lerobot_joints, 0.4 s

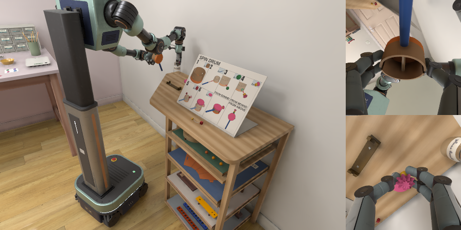R joints 49 -6 54 -4 -103 -21, 646 -181 1044, 0 0 -100, 91 42 0, 8, tips 0 -13 145, 12 11 146, -12 13 146. L joints 37 -10 35 86 -103 133, 497 -86 1106, -34 -93 15, 83 -22 52, 65, tips 0 42 145, 12 -40 146, -12 -41 146. Torso joints 879. Base. Camera -704 -1050 1544, 71 48 -52, 57 -82 3
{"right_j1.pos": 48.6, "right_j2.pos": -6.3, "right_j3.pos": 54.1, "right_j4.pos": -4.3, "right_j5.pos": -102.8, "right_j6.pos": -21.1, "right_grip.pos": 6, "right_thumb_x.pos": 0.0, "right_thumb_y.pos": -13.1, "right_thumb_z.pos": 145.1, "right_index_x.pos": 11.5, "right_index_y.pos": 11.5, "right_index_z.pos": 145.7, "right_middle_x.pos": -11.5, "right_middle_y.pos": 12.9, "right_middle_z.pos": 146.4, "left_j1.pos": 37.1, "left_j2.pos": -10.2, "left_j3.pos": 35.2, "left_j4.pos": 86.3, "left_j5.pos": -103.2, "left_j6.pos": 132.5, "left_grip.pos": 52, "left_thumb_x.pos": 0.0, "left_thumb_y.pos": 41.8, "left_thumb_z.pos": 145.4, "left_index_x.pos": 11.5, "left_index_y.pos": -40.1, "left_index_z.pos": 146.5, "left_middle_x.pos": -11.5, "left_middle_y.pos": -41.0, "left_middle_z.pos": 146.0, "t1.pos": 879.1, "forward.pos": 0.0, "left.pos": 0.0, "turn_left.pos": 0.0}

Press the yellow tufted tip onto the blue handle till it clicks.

{"right_j1.pos": 59.4, "right_j2.pos": -8.1, "right_j3.pos": 48.7, "right_j4.pos": -5.2, "right_j5.pos": -109.9, "right_j6.pos": -15.8, "right_grip.pos": 0, "right_thumb_x.pos": 0.0, "right_thumb_y.pos": -8.3, "right_thumb_z.pos": 143.1, "right_index_x.pos": 11.5, "right_index_y.pos": 8.4, "right_index_z.pos": 144.7, "right_middle_x.pos": -11.5, "right_middle_y.pos": 7.9, "right_middle_z.pos": 145.0, "left_j1.pos": 36.1, "left_j2.pos": -9.6, "left_j3.pos": 29.8, "left_j4.pos": 95.2, "left_j5.pos": -92.9, "left_j6.pos": 134.4, "left_grip.pos": 40, "left_thumb_x.pos": 0.0, "left_thumb_y.pos": 18.5, "left_thumb_z.pos": 140.9, "left_index_x.pos": 11.5, "left_index_y.pos": -24.9, "left_index_z.pos": 144.7, "left_middle_x.pos": -11.5, "left_middle_y.pos": -24.6, "left_middle_z.pos": 143.5, "t1.pos": 879.1, "forward.pos": 0.2, "left.pos": 0.1, "turn_left.pos": 0.0}
